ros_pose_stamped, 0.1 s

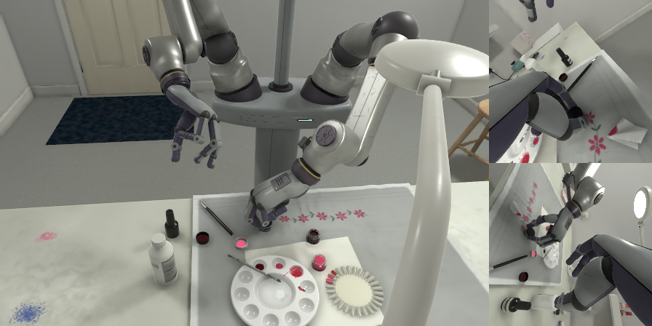R 570 -219 926, 65 -14 -75, 36 92 13, 54, tips 16 12 138, 26 93 140, 5 71 134, -11 31 88. L 597 -54 769, 0 -5 -100, -31 95 -4, 20, tips 32 -33 136, 24 -73 138, 6 -66 137, -11 -28 71. Camera 1174 -88 1372, -80 -3 -60, -4 100 1
right_pose: {position: {x: 0.5702, y: -0.2187, z: 0.9262}, orientation: {x: 0.194, y: 0.915, z: -0.004, w: 0.354}}
right_gripper: {position: 0.0536}
right_thumb: {thumb_x: 0.0162, thumb_y: 0.0118, thumb_z: 0.1383}
right_index: {index_x: 0.0262, index_y: 0.0928, index_z: 0.1399}
right_middle: {middle_x: 0.0055, middle_y: 0.0710, middle_z: 0.1338}
right_ring: {ring_x: -0.0109, ring_y: 0.0306, ring_z: 0.0879}
left_pose: {position: {x: 0.5968, y: -0.0544, z: 0.7690}, orientation: {x: 0.156, y: -0.987, z: 0.022, w: 0.005}}
left_gripper: {position: 0.0202}
left_thumb: {thumb_x: 0.0318, thumb_y: -0.0330, thumb_z: 0.1361}
left_index: {index_x: 0.0244, index_y: -0.0730, index_z: 0.1381}
left_middle: {middle_x: 0.0055, middle_y: -0.0664, middle_z: 0.1365}
left_ring: {ring_x: -0.0110, ring_y: -0.0277, ring_z: 0.0706}

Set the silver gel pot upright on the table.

right_pose: {position: {x: 0.5701, y: -0.2188, z: 0.9263}, orientation: {x: 0.194, y: 0.915, z: -0.004, w: 0.354}}
right_gripper: {position: 0.0719}
right_thumb: {thumb_x: 0.0167, thumb_y: -0.0122, thumb_z: 0.1357}
right_index: {index_x: 0.0279, index_y: 0.1138, index_z: 0.1373}
right_middle: {middle_x: 0.0055, middle_y: 0.0402, middle_z: 0.1060}
right_ring: {ring_x: -0.0109, ring_y: 0.0308, ring_z: 0.0877}
left_pose: {position: {x: 0.5966, y: -0.0545, z: 0.7673}, orientation: {x: 0.156, y: -0.988, z: 0.022, w: 0.005}}
left_gripper: {position: 0.0055}
left_thumb: {thumb_x: 0.0285, thumb_y: -0.0561, thumb_z: 0.1285}
left_index: {index_x: 0.0224, index_y: -0.0593, index_z: 0.1341}
left_middle: {middle_x: 0.0055, middle_y: -0.0567, middle_z: 0.1321}
left_ring: {ring_x: -0.0109, ring_y: -0.0278, ring_z: 0.0709}
